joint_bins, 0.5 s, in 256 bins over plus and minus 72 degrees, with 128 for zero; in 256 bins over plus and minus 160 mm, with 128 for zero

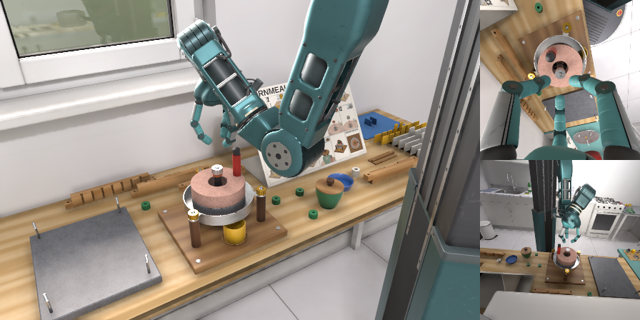R joints 29 9 124 -41 -112 -132, 333 -216 244, -1 0 -100, 18 98 0, 36, tips 0 -26 153, 23 13 153, -22 13 152. Torso joints 820. Base. Camera 140 552 633, 16 -85 -50, -98 -18 -2

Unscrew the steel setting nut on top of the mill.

125 127 123 128 132 132 62 128 128 128 128 128 128 128 128 128 128 128 128 128
